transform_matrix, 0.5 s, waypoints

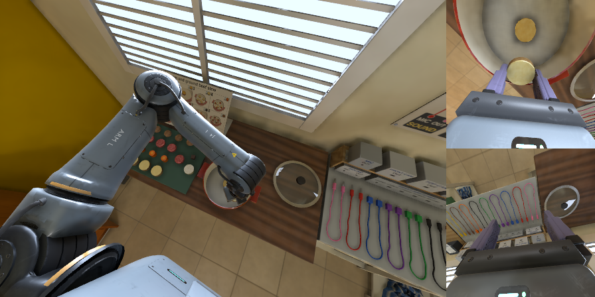R 413 -491 1196, 0 0 -100, 0 100 0, 94. L 327 32 906, 0 0 -100, 75 -66 0, 54. Base. Head 29 64. Camera 214 30 1558, 38 21 -90, 48 -88 0
right matrix: -1.000 0.000 0.001 0.413 0.000 1.000 0.000 -0.491 -0.001 0.000 -1.000 1.196; gripper: 0.094
left matrix: 0.662 0.750 -0.002 0.327 0.750 -0.662 0.002 0.032 0.000 -0.002 -1.000 0.906; gripper: 0.054
base: 0.000 0.000 0.000
head: 0.499 1.117

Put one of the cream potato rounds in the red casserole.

left matrix: 0.661 0.750 -0.001 0.328 0.750 -0.661 0.002 0.031 0.001 -0.002 -1.000 0.859; gripper: 0.048
